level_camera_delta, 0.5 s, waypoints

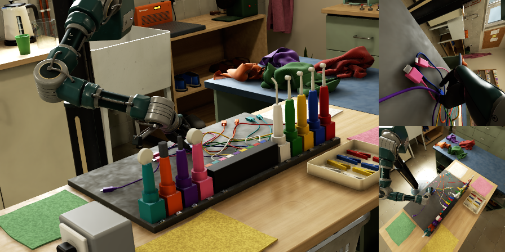R -66 678 1687, 54 82 21, -32 -3 95, 9, tips 14 30 124, 15 66 126, 6 42 72, -9 40 64, -22 40 57. Base. Camera 710, -3 34 94, 100 8 0

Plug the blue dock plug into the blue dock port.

R504501501501490501506t501495501i500500500m500501502r500501502l501500503 B500500500
